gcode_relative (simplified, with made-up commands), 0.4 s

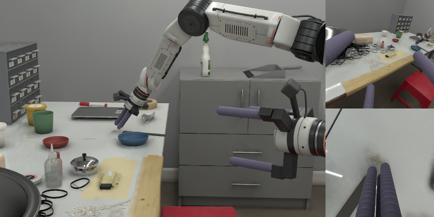R 450 -907 31, 43 -38 -82, 61 -55 57, 10. L 574 106 298, 42 -90 -7, -84 -42 34, 116. Camera 1077 820 544, -42 -88 -24, -90 43 0

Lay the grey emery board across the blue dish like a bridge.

T1 G91 G1 X-2.3 Y1.2 Z-14.1 A0.0 B0.1 C-0.6 S10.3
